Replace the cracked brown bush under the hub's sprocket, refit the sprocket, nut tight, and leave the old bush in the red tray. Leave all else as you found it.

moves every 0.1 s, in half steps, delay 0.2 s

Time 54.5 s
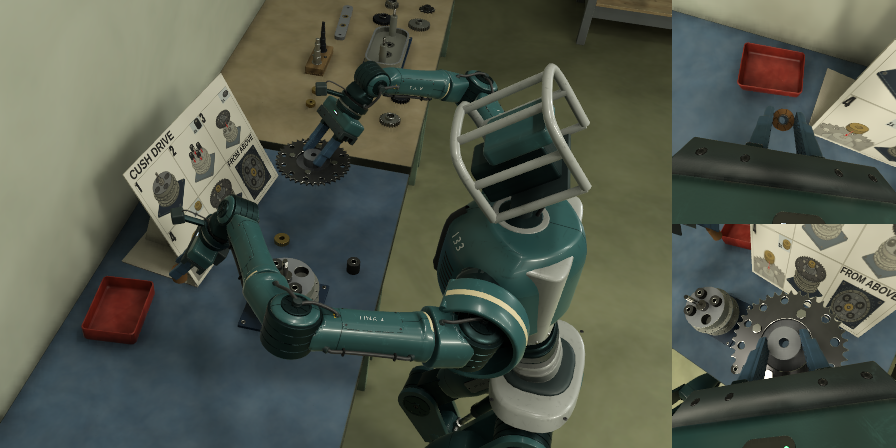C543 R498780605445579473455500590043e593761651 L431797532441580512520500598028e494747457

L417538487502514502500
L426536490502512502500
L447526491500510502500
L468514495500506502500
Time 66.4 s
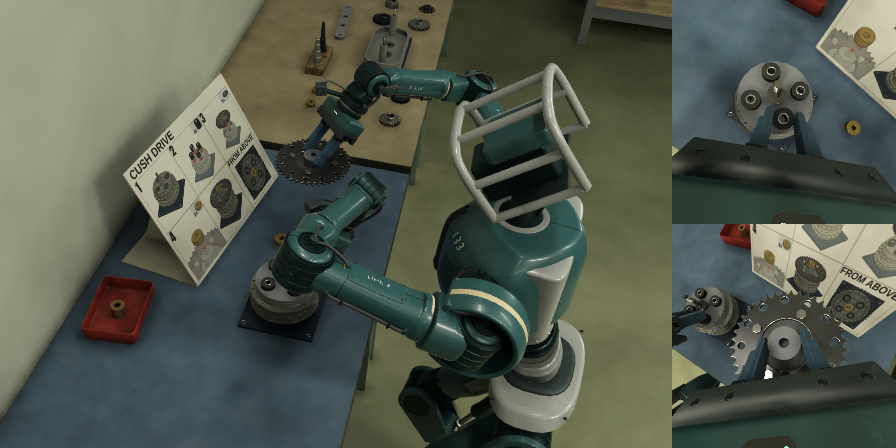C543 R498780605445579473455500590043e593761651 L495800545443582490483500599029e497738483

L502510500
L502510500
L502510500
L502508500
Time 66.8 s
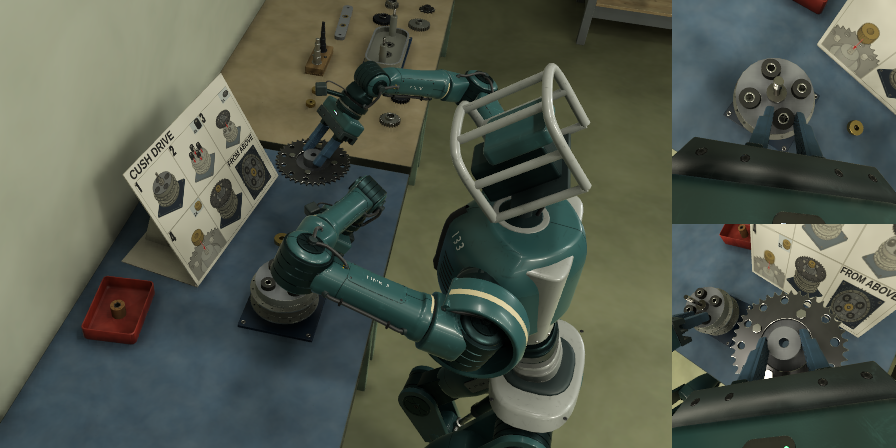C543 R498780605445579473455500590043e593761651 L495802545443581490483501599029e497739484

L502508500
L502510500
L502510500
L502508500
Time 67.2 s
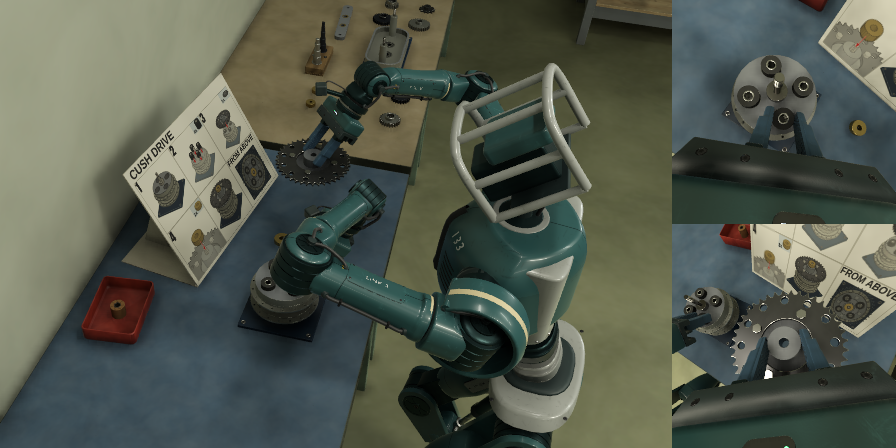C543 R498780605445579473455500590043e593761651 L495804545443581490483501599029e497740485

L502500500
hold
hold
hold
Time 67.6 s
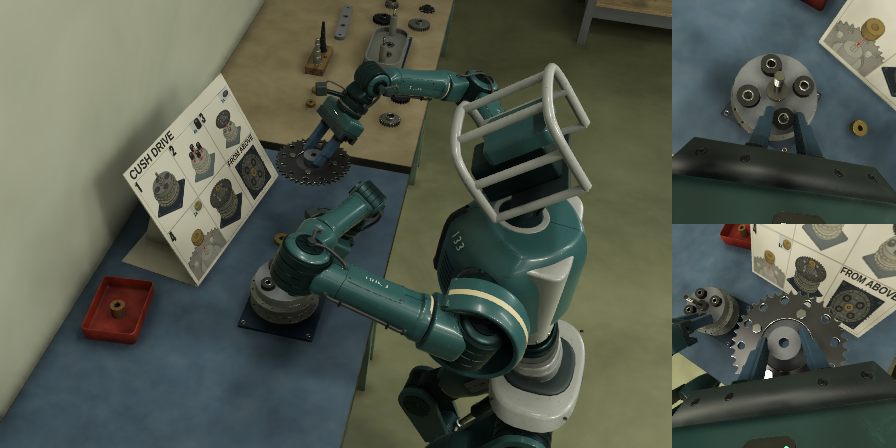C543 R498780605445579473455500589043e593761651 L495805545443581490483500599029e496741485

hold
hold
L502500500500500500511
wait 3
L500492498
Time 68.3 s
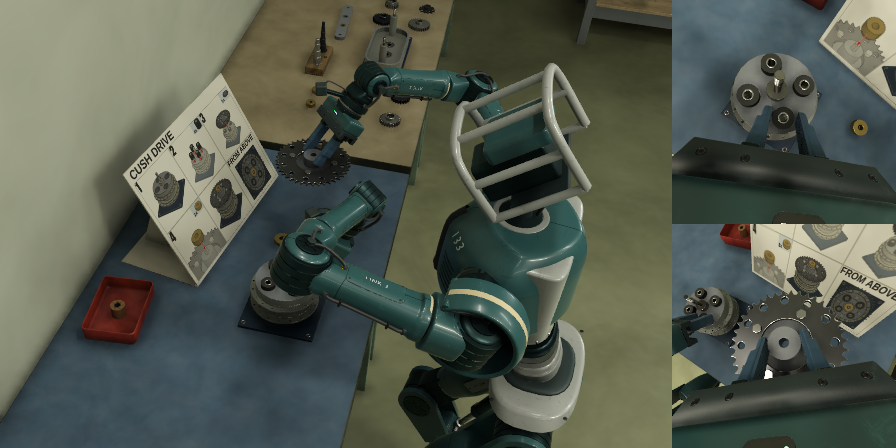C543 R498780605445579473455500590043e593761651 L495805545443581490483500599038e496741485

L500480500
L497464495
L486446483500502500500
R501494494 L471440463500506500504
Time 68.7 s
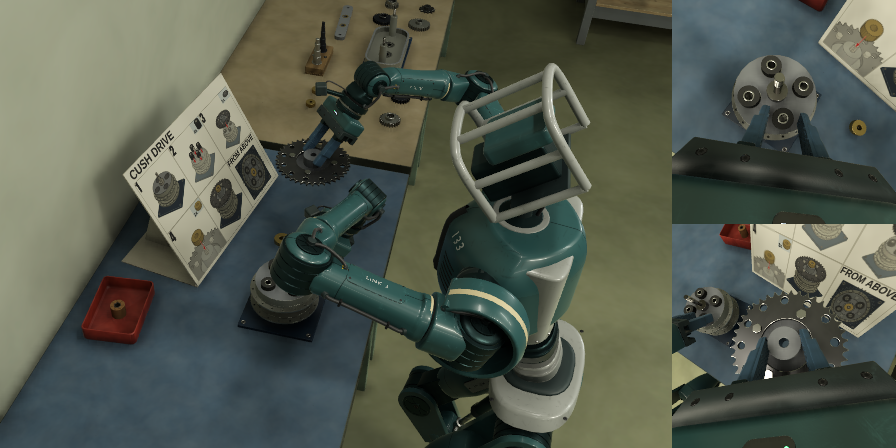C543 R498780605445579473455500590043e593761651 L495803545443581490483501599040e497740484

R500494480 L455454442500508500500
R495494460 L443468427500510500507
R489494433 L442474421500512500500
R485494411 L445474416500512498503
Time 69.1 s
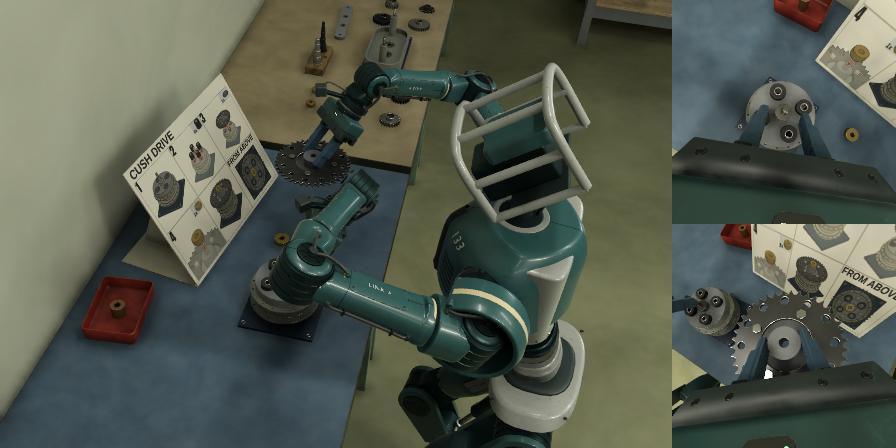C543 R498780604445579473455500590043e592761651 L489792537442581492487500599044e497735472

R484494399 L449476415500510498500e523506389
R483496395 L452476412500510500503
R483496397 L458478411500510500500
R483494397e425482457 L460478411500510500503
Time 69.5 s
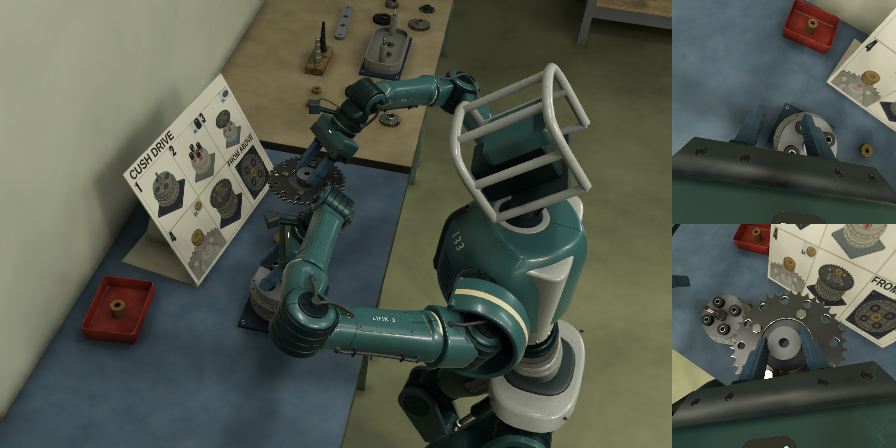C543 R495780586445579473456499590043e580760647 L476786519443582497496500600050e499736447

R485494397498498502500e428478450 L463480408500512500500
R485494397e428484444 L468482409500512500503
R483494397e429484436 L472484412500512500500
R483498403e437484436 L477488423500510500500
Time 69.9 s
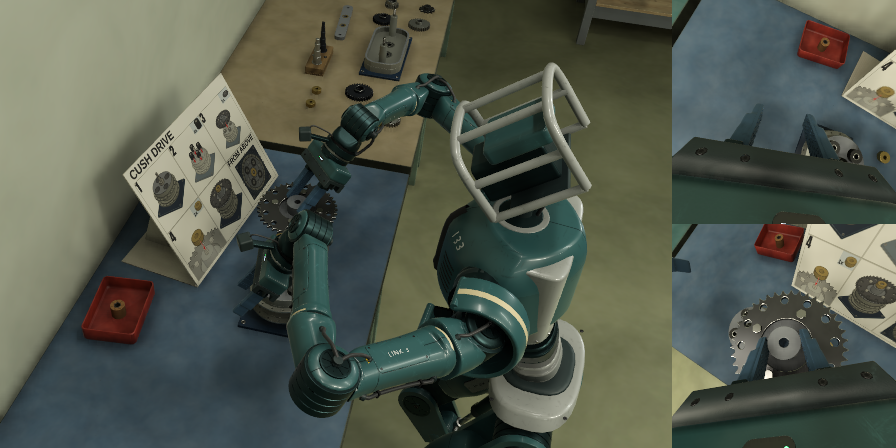C543 R491780563445579473455499589043e563756638 L467782499443582503504500600056e509742424

R487512423e451496445 L486492446500506500500
R492522446e467506460 L491494469
R497526478e486512485 L497496488498502500500
R502520498e498514498
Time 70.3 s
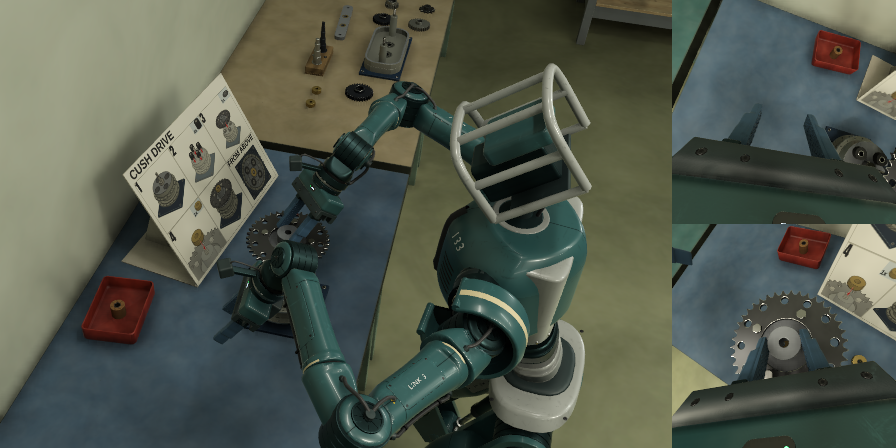C543 R487782542444579473455499589043e549754624 L462779483443582507512499599059e519749410

R503508503e503506505
Re503498503
hold
hold
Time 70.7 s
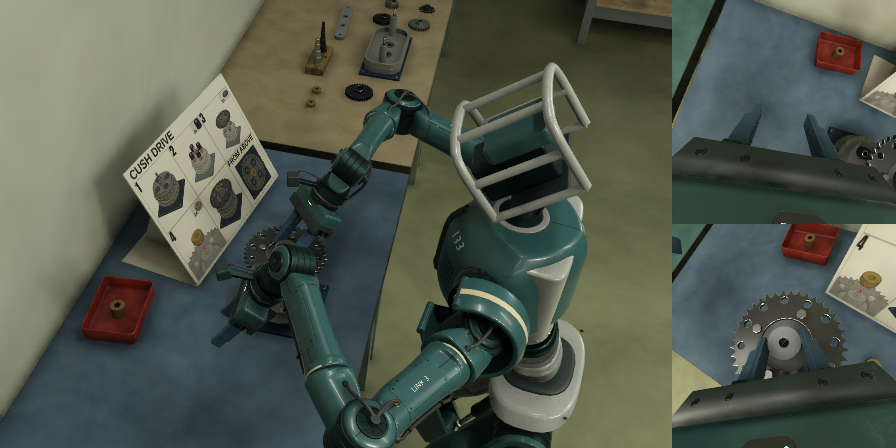C543 R486787539444578473455499589043e547757622 L462779482443582507513500599059e520749409

hold
hold
R502494502
hold
R502494502
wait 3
R500496500
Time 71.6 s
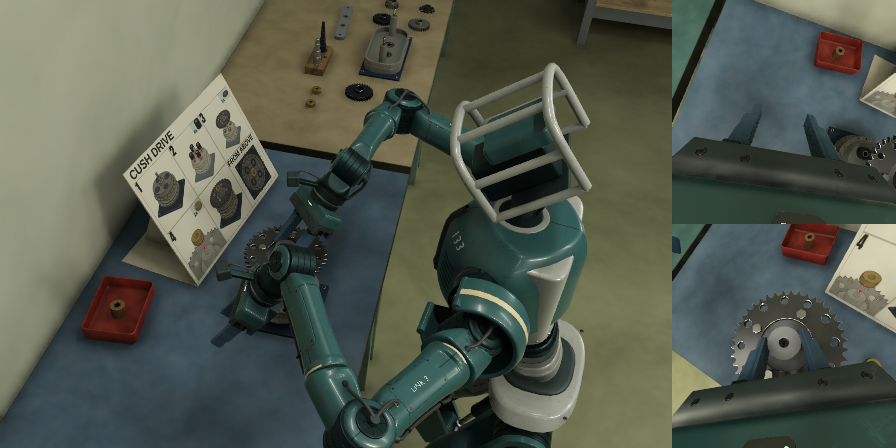C543 R487787539444579473455499589043e547757622 L462779482443582507513500599059e520749409

R500500500
R502504500
R504506499
R502504502
R500504502
